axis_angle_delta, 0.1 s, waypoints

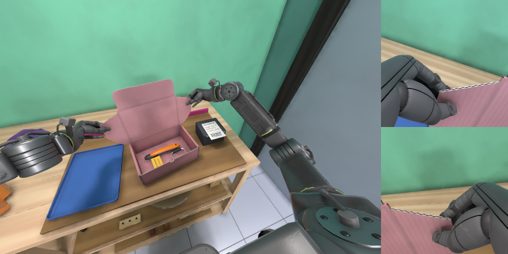R 622 -188 209, 9 83 -56, 99 -11 0, 0, tips 12 33 104, 17 44 105, 4 45 105, -10 46 102, -24 42 92. L 556 140 208, 41 -73 -55, -87 -49 0, 0, tips 12 -34 104, 18 -44 105, 3 -45 106, -11 -46 103, -23 -41 92. Base. Camera 132 -28 524, 70 -25 -67, -33 -94 0

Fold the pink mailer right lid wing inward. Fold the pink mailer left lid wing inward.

right position: 4.3 -0.4 0.2; rotation: 0.11 -0.03 -0.99 20.5; thumb: 0.2 1.4 -0.6; index: 0.0 -0.6 -0.2; middle: -0.1 -0.5 -0.3; ring: 0.0 -0.3 -0.1; little: 0.0 0.0 0.0
left position: 8.7 -0.2 0.3; rotation: -0.30 -0.20 0.93 5.4; thumb: 0.3 -1.5 -0.6; index: -0.1 0.7 -0.3; middle: 0.1 0.5 -0.2; ring: 0.1 0.5 -0.2; little: 0.0 0.0 0.0
base: 0.0 0.0 0.0
